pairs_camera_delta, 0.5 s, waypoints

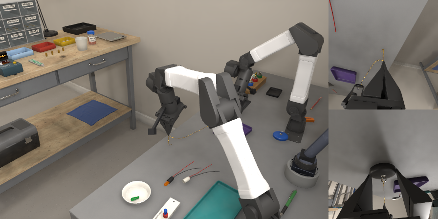R 334 4 1265, -34 93 14, 74 35 -57, 59. L 16 88 1025, 20 68 71, -81 -30 51, 0. Camera 663, 1 -86 -51

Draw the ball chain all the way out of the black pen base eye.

R: position x=-1 y=+0 z=+0 rotation rx=-0.1 ry=-0.8 rz=-0.1 grip=-3 | L: position x=-3 y=+1 z=-3 rotation rx=+0.0 ry=+0.0 rz=-0.1
